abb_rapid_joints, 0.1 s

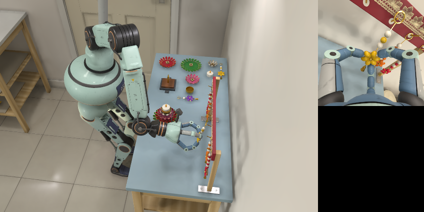R joints 53 50 97 -63 -69 119, 531 -411 172, 98 6 -19, 6 -100 -1, 36, tips 0 -27 133, 22 12 132, -23 13 132. Torso joints 273. Base. Camera 507 -1154 1145, -14 67 -73, 98 19 -1
MoveAbsJ [52.9,49.7,96.5,-62.5,-69.4,119.5], vmax, fine, tool0;
g_MoveTo 36.1;
Set_thumb [0.0,-26.9,132.5];
Set_index [22.0,12.2,131.8];
Set_middle [-22.7,12.9,131.6];
Set_torso [272.9];
Set_base [0.0,0.0,0.0];

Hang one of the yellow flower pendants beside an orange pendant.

MoveAbsJ [52.0,50.8,95.2,-61.7,-68.9,119.5], vmax, fine, tool0;
g_MoveTo 21.3;
Set_thumb [0.0,-24.5,131.0];
Set_index [18.0,9.8,129.9];
Set_middle [-19.5,11.1,130.3];
